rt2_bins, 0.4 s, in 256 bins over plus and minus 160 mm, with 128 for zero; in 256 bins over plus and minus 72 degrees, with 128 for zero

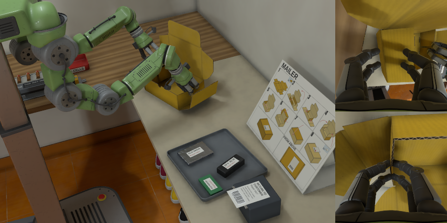R 614 -78 72, 44 12 -89, -25 97 0, 0, tips 18 -6 146, 18 7 146, -18 6 145, -18 -4 144. L 557 159 119, 34 -36 -87, 11 -90 42, 50, tips 18 33 147, 18 -33 146, -18 -33 146, -18 32 147. Base. Camera -62 -1528 1134, 29 75 -59, 90 -42 -10

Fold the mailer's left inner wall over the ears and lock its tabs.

0 128 128 128 128 128 128 255 128 128 128 128 128 128 128 128 128 128 128 128 132 118 106 139 120 131 154 128 128 128 128 128 128 128 128 128 128 129 128 128 128 128
